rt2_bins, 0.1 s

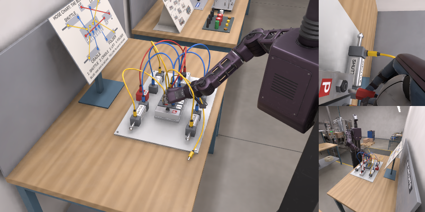R 566 7 962, 73 -8 -68, 21 97 12, 2, tips 11 29 104, 13 49 106, 6 38 53, -9 36 47, -18 35 43. Base. Camera -232 754 1839, 58 -51 -64, -66 -75 -1

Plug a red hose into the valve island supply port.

0 128 128 128 128 128 128 255 128 128 128 128 128 128 128 128 128 128 128 128 128 128 128 128 128 128
